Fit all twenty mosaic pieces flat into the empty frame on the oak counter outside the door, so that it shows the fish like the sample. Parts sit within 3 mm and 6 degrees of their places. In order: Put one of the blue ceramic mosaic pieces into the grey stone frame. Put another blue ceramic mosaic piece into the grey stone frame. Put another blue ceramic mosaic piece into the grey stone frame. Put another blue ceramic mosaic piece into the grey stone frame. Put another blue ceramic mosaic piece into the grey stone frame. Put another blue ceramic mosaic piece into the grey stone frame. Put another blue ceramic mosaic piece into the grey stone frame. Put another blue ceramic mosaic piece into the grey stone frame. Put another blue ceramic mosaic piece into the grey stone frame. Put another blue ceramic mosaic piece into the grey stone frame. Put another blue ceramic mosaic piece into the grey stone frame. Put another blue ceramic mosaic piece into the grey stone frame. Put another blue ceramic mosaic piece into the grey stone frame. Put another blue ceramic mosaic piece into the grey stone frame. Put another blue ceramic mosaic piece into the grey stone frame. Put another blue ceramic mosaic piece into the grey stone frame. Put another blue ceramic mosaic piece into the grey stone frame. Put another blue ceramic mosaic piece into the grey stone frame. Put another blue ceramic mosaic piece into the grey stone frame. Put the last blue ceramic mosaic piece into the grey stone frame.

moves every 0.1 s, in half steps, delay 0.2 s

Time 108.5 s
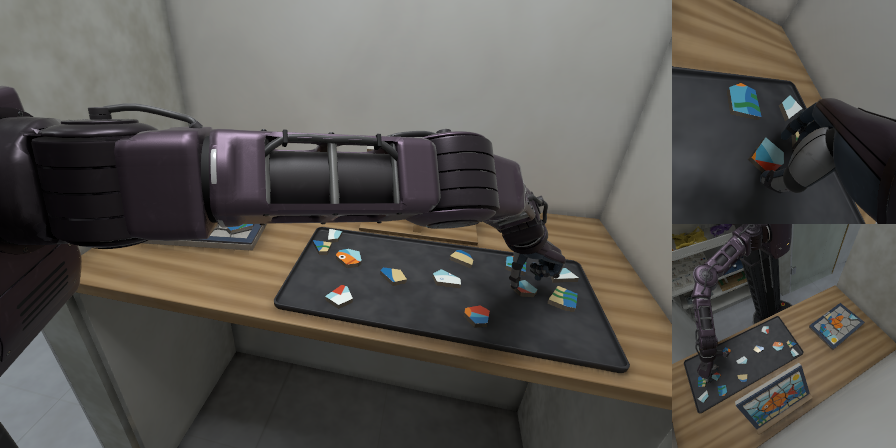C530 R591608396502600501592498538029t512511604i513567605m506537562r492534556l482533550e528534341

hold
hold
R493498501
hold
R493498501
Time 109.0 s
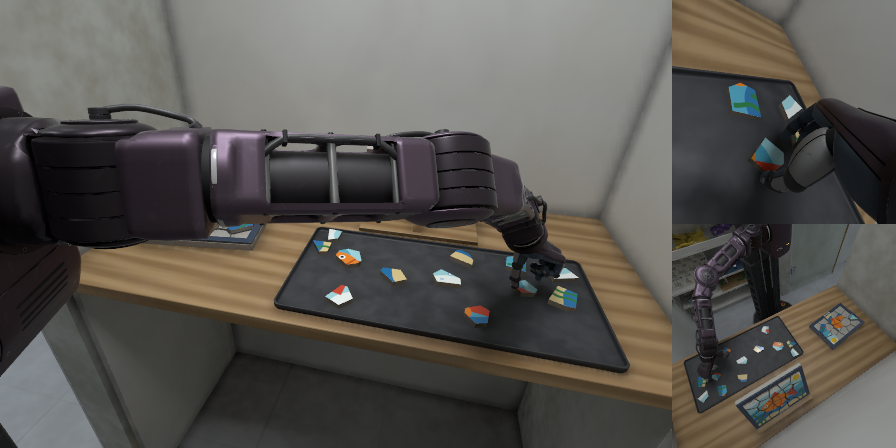C530 R592608396502600501593498538029t512511604i513567605m506537562r492534556l482533550e528534341

hold
hold
hold
R497506500
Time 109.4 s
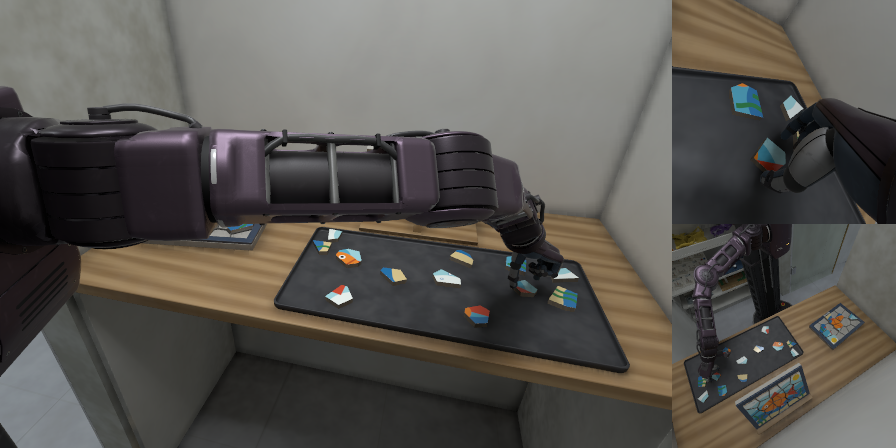C530 R591608396502600501593498538029t512511604i513567605m506537562r492534556l482533550e528534341

R499514498
R497518500
R497516500
R497508500
hold
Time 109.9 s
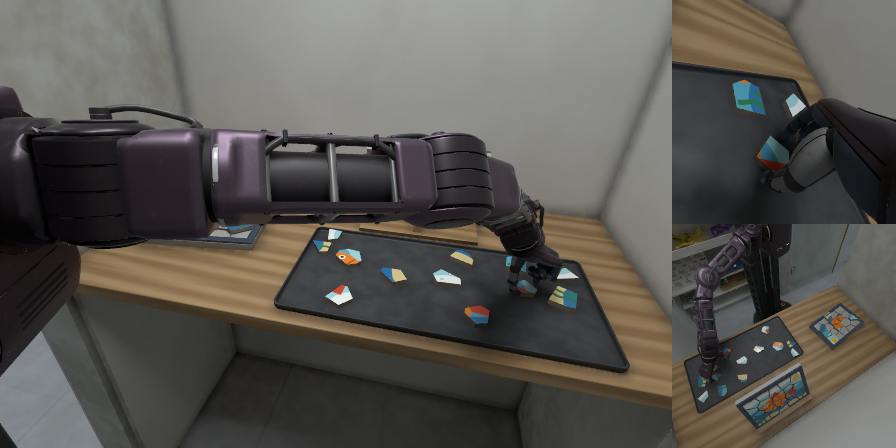C530 R591611396502600501593498538029t512511604i513567605m506537562r492534556l482533550e528535343

hold
Rt500506500i500495500
hold
Ri500495500
Rt500504500i500495500
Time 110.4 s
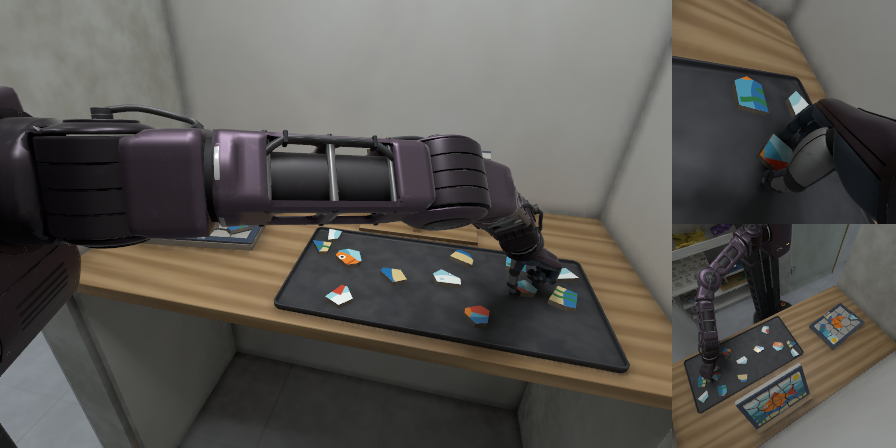C530 R591612396502600501593498538027t513512605i513566605m506537562r492534556l482533550e528536344

Rt500504500i500495500
Rt500501500i500497500
Rt500504499i500495499r500500499
Rt501508498i501491498m500500497r500500497l500500498
Rt501511498i501490498
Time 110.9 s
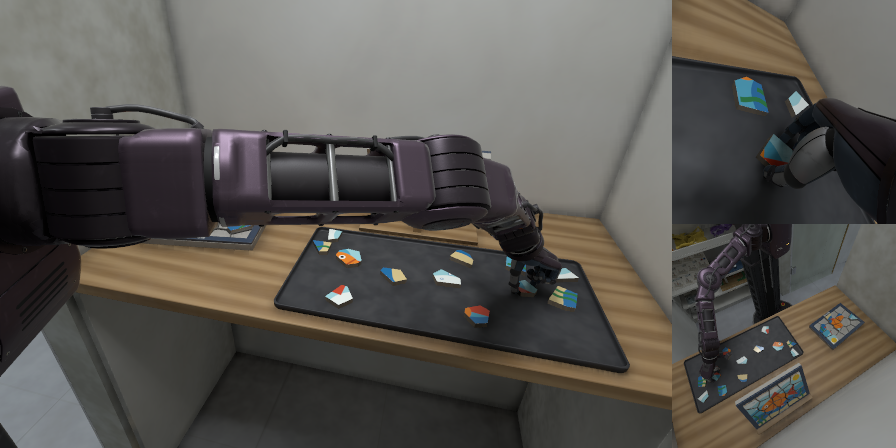C530 R591612396502600501593498538019t513517605i513561606m506537562r492534556l482533550e528536344

Rt501511498i502489498l501500498
Ri501489498m500500497r500500498l501501498
Rr500500498
Rm500500497r500500498l500500498
